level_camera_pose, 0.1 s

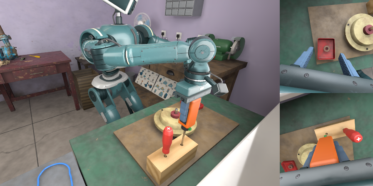R 161 289 386, 0 100 0, -82 0 -57, 42. L 324 334 784, 12 90 -43, -97 0 -26, 72. Base. Camera 1272, 0 48 88, 100 -1 0
R540572347500600500418500443042 L581583446512590457403500474072 B500500500

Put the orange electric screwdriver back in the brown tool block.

R540579347500600500418500443032
